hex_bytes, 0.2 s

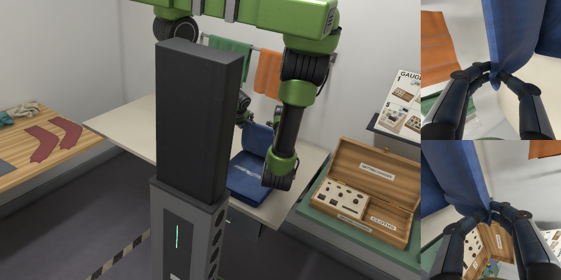R 436 764 1306, 49 50 72, 36 -86 35, 2, tips 0 -13 145, 12 6 147, -12 6 148. L 256 764 1426, 49 50 72, -45 85 -29, 3, tips 0 16 145, 12 -4 147, -12 -4 147. Base. Camera 1854, 4 53 84, 100 -8 0

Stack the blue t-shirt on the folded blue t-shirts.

7E372378B81580F803FFF8008008008008008008008008008298E078E7EA7FC80CFFF800800800800800800800800800800800800
